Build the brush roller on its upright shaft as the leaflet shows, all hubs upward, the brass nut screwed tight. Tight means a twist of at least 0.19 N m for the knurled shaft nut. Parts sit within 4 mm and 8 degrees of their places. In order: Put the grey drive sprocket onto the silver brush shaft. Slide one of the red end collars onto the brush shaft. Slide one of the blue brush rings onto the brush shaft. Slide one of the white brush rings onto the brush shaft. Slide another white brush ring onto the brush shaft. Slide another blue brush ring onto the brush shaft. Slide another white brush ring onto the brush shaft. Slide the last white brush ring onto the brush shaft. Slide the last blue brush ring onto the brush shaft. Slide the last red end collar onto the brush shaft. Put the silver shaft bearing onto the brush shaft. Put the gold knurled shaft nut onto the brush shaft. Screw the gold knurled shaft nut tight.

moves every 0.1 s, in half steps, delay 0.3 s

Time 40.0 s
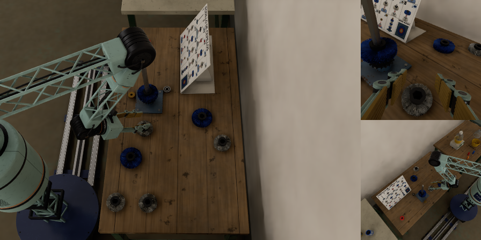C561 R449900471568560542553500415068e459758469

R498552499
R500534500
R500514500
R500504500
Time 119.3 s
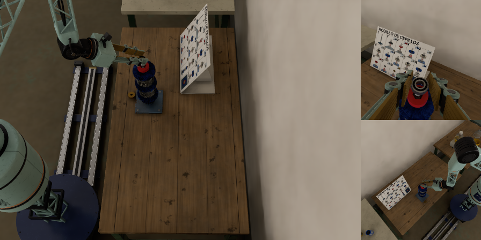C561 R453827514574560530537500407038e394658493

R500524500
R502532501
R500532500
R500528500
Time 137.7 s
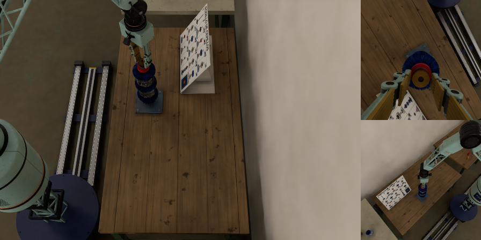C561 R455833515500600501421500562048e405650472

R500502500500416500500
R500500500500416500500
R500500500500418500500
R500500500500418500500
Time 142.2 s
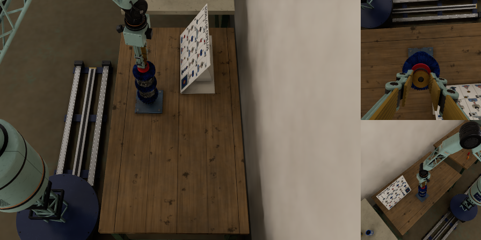C561 R455833515500600500520500598037e405650473

R500500503500584500500
R500500503502584501500
R502500501502584501500
R502500501501584498500
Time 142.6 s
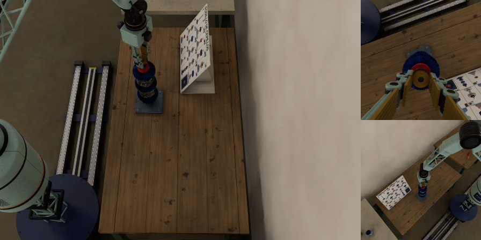C561 R455833515501600499553500585037e405650473

R500500503501584498500
R500500503500582500500
R502500504500582500500
R503500502501584498500
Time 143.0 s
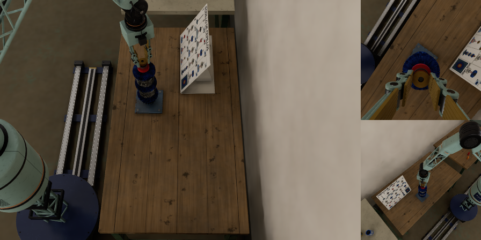C561 R455833514500600500592500538036e405650473

R503500502503584500500
R503500502503584500500
R503500502500584500500
R503500502500584500500
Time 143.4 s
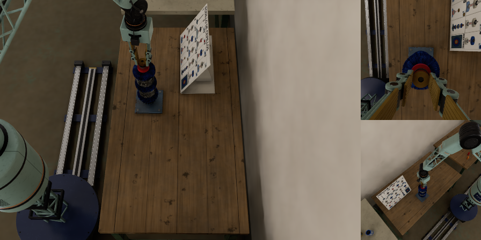C561 R454833514500600499598500479036e405650473

R503500502501584498500
R503500502501584498500
R503500502500584500500
R503500502500584500500
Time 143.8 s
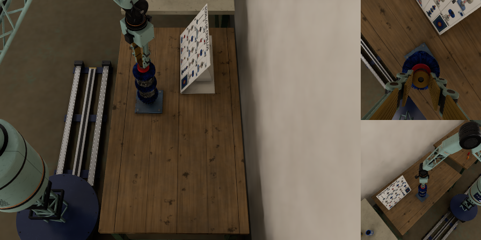C561 R454833515499600499567500426036e405651473

R502500501500584497500
R502500501500582497500
R502500501500584500500
R503500502500584500500
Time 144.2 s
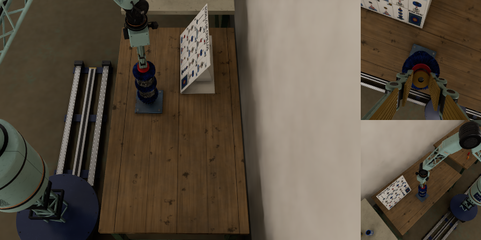C561 R454833515499600500512500401036e406651473

R502500501500584500500
R502500501501584498500
R503500500501584498500
R502500501500584500500
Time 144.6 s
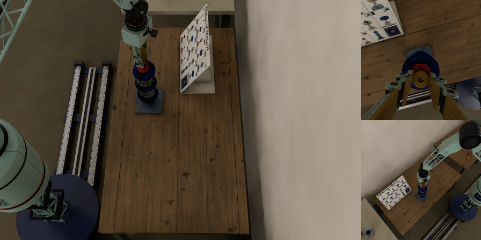C561 R454834515499600500453499412036e405651473

R502500501500584500500
R502500501501582498490
R502500501500582500500
R502500501500584500500
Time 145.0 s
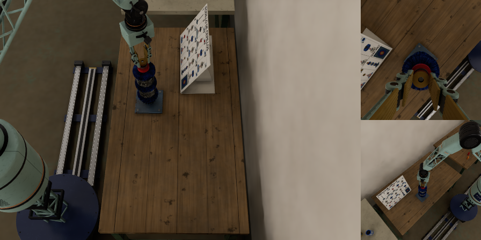C561 R454834515499600500411499455036e405651473

R502500501500584500500
R502500501500578500500
R502500501501568498500
R502500501501550498500
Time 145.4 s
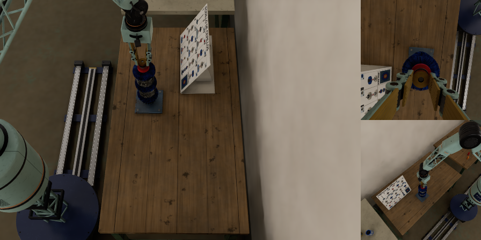C561 R455834515500600500401500514036e405650473

R502500501500526500500
hold
hold
R500500500500500500500
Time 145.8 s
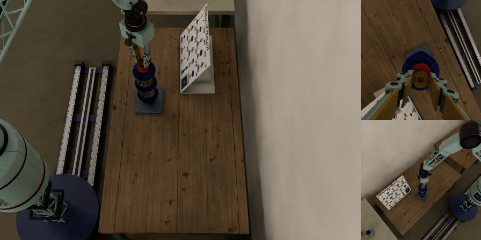C561 R455834515500600501420500559036e405650473

hold
hold
hold
R500500500500500500512
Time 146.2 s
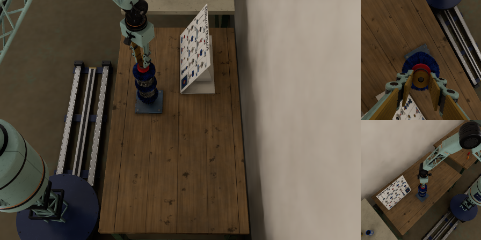C561 R455834515499600500422500562036e405651473

hold
hold
hold
hold
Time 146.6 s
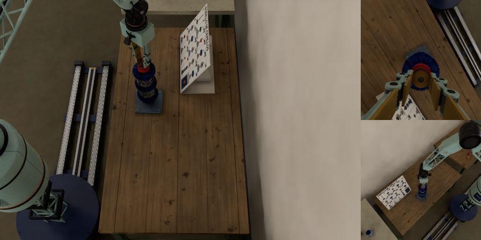C561 R455834515499600500422500562043e405651473

R500500500501478498500
R500500500501444498500
R500500500500424500500
R502500501500418500500
R502500501500418500500
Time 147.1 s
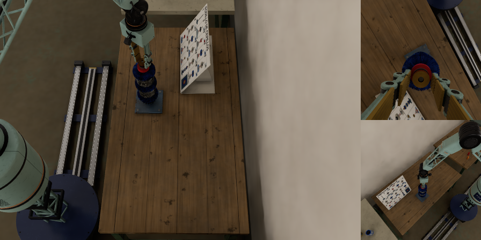C561 R455834515500600500418500558048e405650473

R500498500500418500500
R500500500500418500500
R500500500500418500500
R500500500500418500500
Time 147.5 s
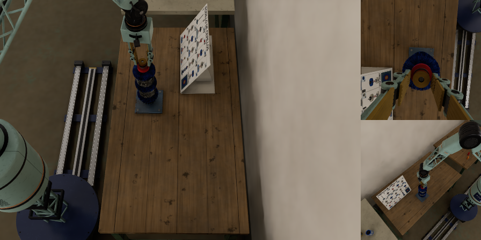C561 R455834515500600500400500503048e405650473

R500500500500418500500
R500500500500418500500
R500500500500418500500
R500500500500418500500
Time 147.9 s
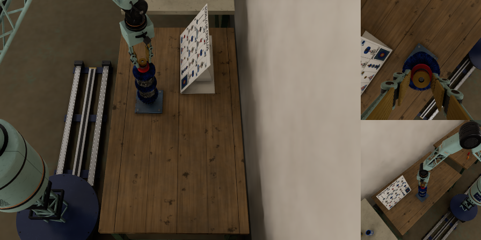C561 R455834515500600500417500445048e405650473

R500500500500418500500
R500500500500418500500
R500500500500420500500
R500500500500418500500
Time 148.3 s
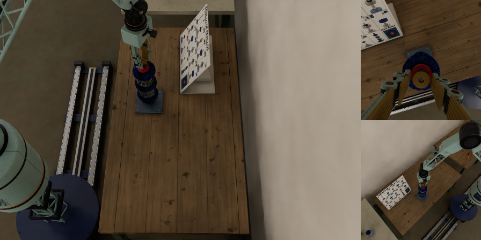C561 R455834515500600500463500407048e405650473

R500500500500418500500
R500500500500418500500
R500500500500418500500
R500500500500418500500
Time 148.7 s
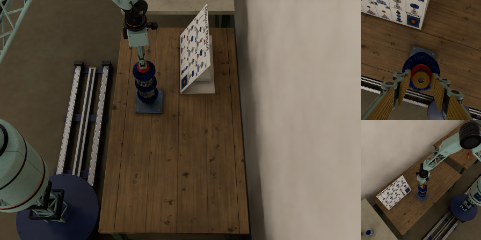C561 R455834515500600500523500403048e405650473

R500500500500420500500
R500500500500420500500
R500500500500418500500
R500500500500418500500
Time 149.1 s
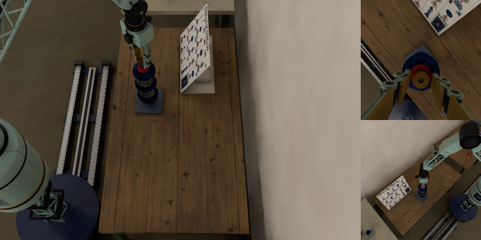C561 R455834515500600500575500434048e405650473

R500500500500418500500
R500500500500418500500
R500500500500418500500
R500500500500418500500
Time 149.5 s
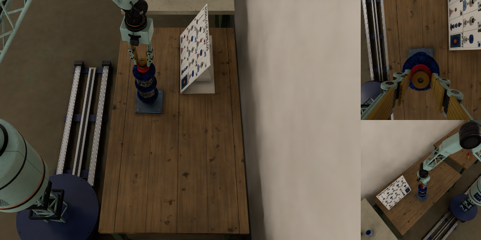C561 R455834515500600500599500488048e405650473

R500500500500418500500
R500500500500418500500
R500500500500418500500
R500500500500422500500
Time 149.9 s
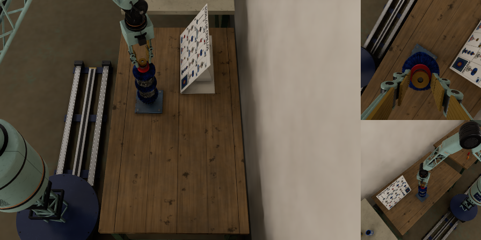C561 R455834515500600500588500548048e405650473

R500500500500432500500
R500500500501446498500
R500500500501470498500
hold
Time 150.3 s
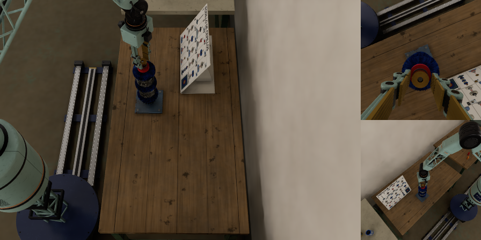C561 R455834515500600500545500589048e405650473

hold
R500500500500500500480
hold
hold
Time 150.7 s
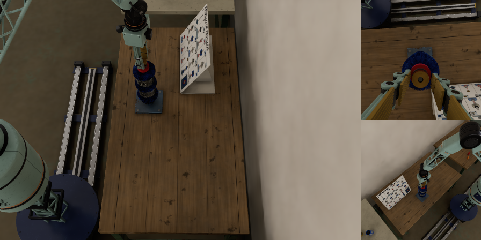C561 R455834515501600500521500598048e405650473

hold
hold
R502500501
R502500501500502500500
R502500501500522500500
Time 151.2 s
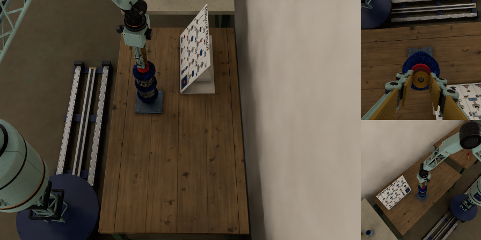C561 R455834515500600500521500598037e405650473

R502500501500554500500
R502500501500576500500
R502500501500584500500
R502500501500584500500
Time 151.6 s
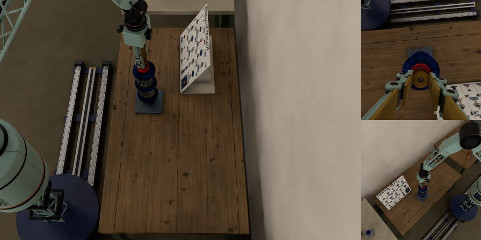C561 R455834515500600500527500596036e405650473

R502500501500582500500
R502500501500582500500
R502500501500584500500
R502500501500584500500
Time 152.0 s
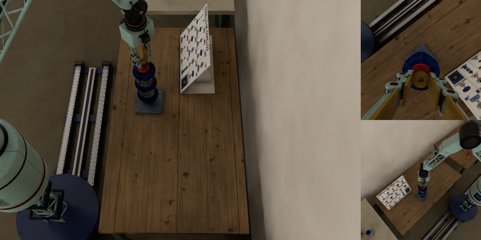C561 R455834515500600500576500566036e405650473

R502500501500584500500
R502500501500584500500
R502500501500582500500
R502500501500584500500
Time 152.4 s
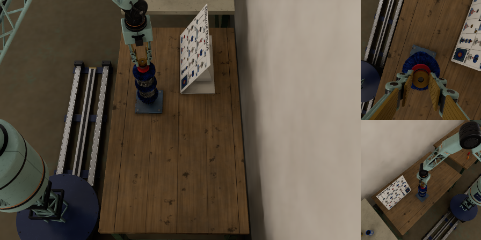C561 R455834515500600500599500511036e405650473

R502500501500584500500
R503500502501584498500
R503500502501582498500
R503500502500582500500
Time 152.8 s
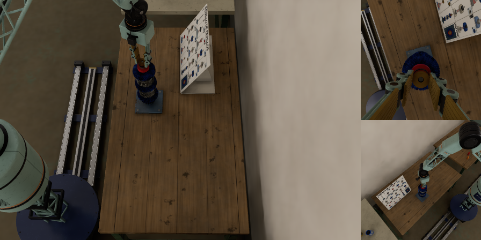C561 R454834515500600499588500452036e405651473

R503500502500584500500
R502500501501584498500
R502500501500584497500
R502500501500584500500
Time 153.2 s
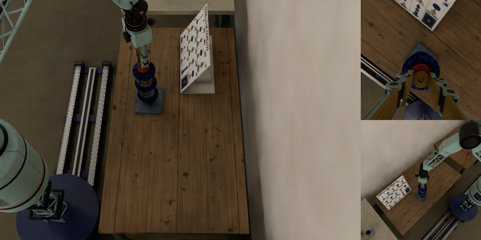C561 R454834515499600499544500410036e405651473

R502500501500582500500
R502500501500582500500
R502500501500584497500
R502500501500584500500
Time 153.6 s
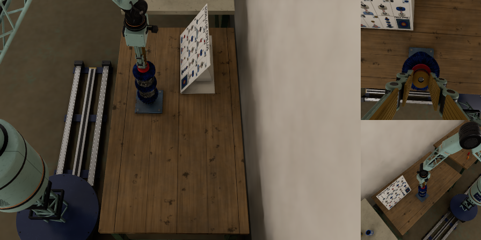C561 R454834515499600500484500401036e405651473

R502500501500582500500
R502500501500582500500
R502500501500584500500
R502500501500584500500
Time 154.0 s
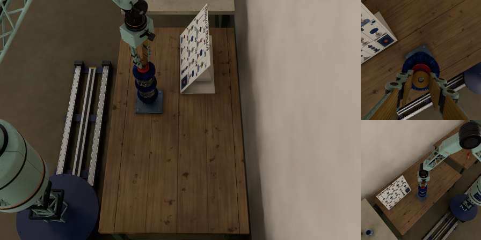C561 R454834515500600500431500428036e405651473

R502500501500584500500
R502500501500584500500
R502500501500584500500
R502500501500580500500
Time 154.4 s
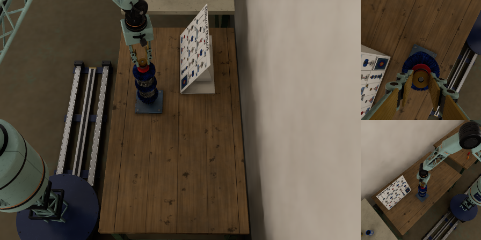C561 R455834515500600500402500480036e405651473

R502500501500570500500
R502500501500556500500
R502500501501532498500
hold
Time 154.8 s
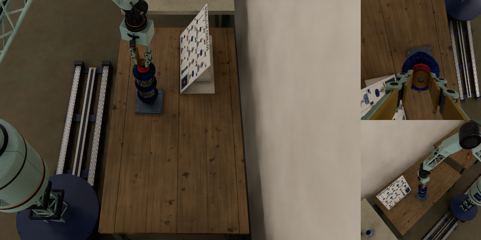C561 R455834515500600500408500540036e405651473

hold
R502500501500500500511
hold
hold
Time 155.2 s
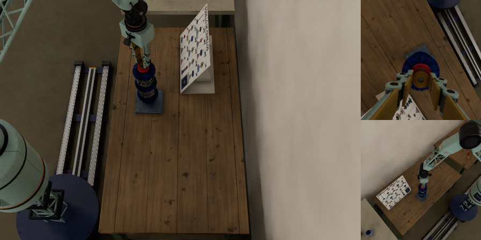C561 R455834515500600501422500562036e405650473

hold
hold
R500500500500480500500
R500500500500446500500
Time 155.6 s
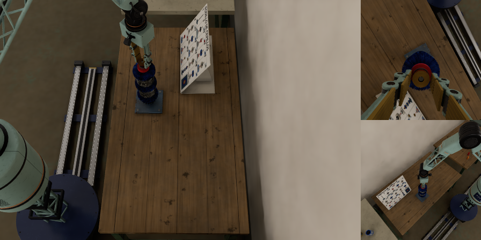C561 R455834515500600501422500562048e405651473

R500500500500424500500
R500500500500418500500
R500500500500418500500
R500500500500420500500
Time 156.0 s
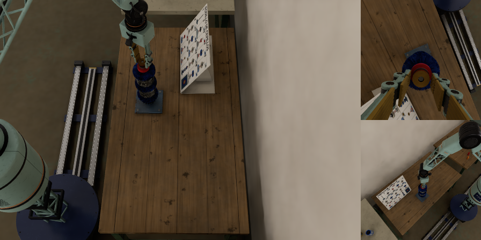C561 R455834515500600501412500547047e405651473

R500500500500420500500
R500500500500418500500
R500500500500418500500
R500500500500418500500
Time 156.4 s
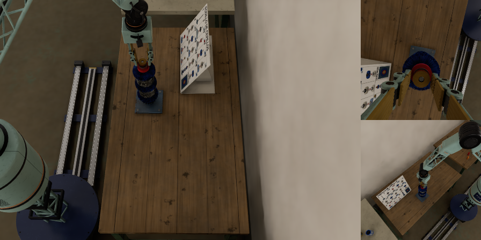C561 R455834515500600500401500489047e405651473

R500500500500420500500
R500500500500420500500
R500500500500418500500
R500500500500418500500
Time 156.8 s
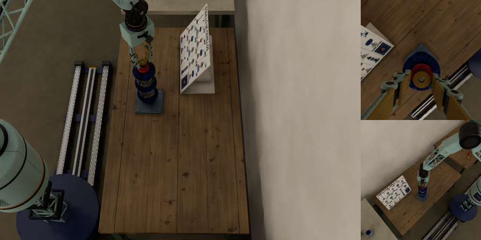C561 R455834515500600500425500434047e405651473

R500500500500420500500
R500500500500420500500
R498500499500418500500
R498500499500418500500
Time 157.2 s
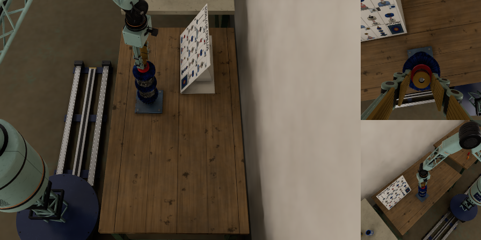C561 R455834515500600500476500403047e405651473

R500500500500420500500
R502500501500420500500
R500500500500418500500
R500500500500418500500
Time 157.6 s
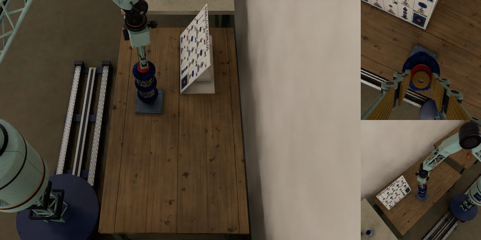C561 R455834515500600500536500407047e405651473

R500500500500420500500
R500500500500420500500
R500500500500418500500
R500500500500418500500
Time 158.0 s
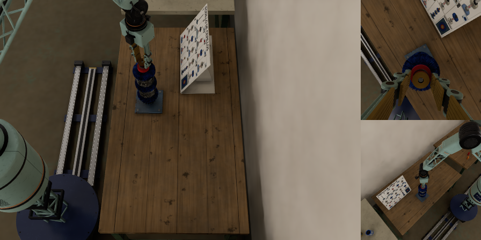C561 R455834515500600500583500444047e405651473

R500500500500420500500
R501500498500420500500
R501500498500418500500
R500500500500418500500
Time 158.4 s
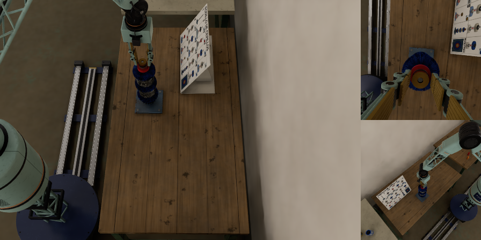C561 R455834515500600500600500501047e405651473

R500500500500420500500
R500500500500420500500
R500500500500422500500
R500500500500430500500
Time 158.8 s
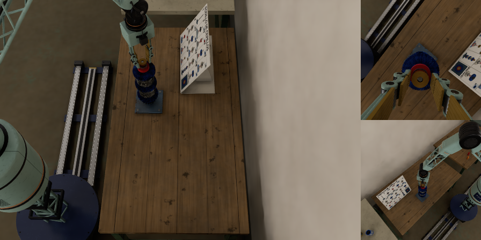C561 R455834515500600500582500558047e405651473

R500500500500446500500
R500500500500472500500
R500500500500492500500
hold
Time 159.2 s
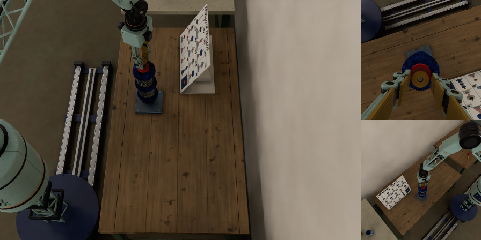C561 R455834515500600500538500593047e405651473

hold
R500500500500500500481
hold
hold
hold
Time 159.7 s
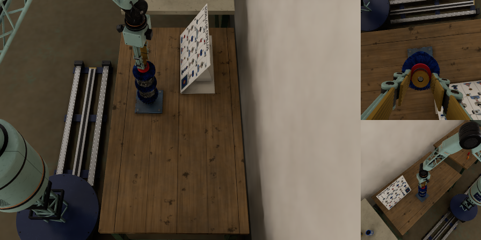C561 R455834515500600500526500597048e405651473

hold
hold
R502500501503508500500
R502500501503538500500
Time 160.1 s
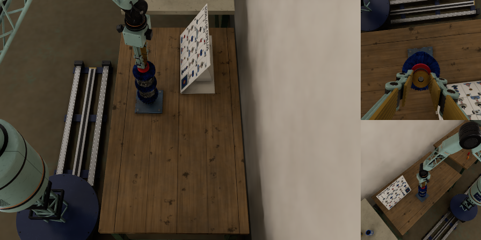C561 R455834515500600499525501597037e405651473

R502500501500566500500
R500500503500580500500
R500500503500582500500
R500500503500582500500
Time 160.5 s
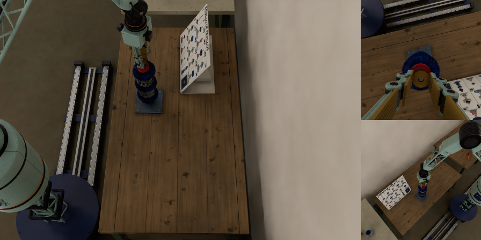C561 R455834514500600500543500590037e405650473

R500500503500582500500
R500500503500582500500
R500500503501582498500
R502500504503582500500
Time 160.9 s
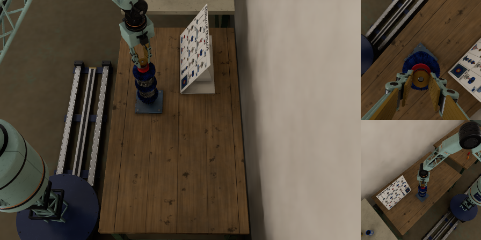C561 R455834514500600499586500550036e405651473

R502500504503582500500
R502500504500580500500
R502500504500580500500
R503500502501582498500
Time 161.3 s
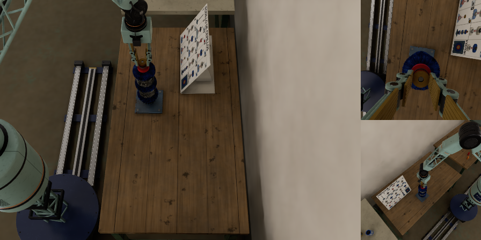C561 R454834514500600500600500492036e405651473

R503500502504582498500
R503500502501582498500
R503500502500584500500
R503500502500586500500
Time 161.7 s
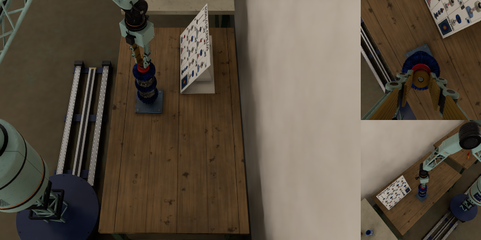C561 R454834514500600499578500437036e405651473

R503500502501586498500
R503500502501586498500
R503500502501586498500
R503500502501584498500
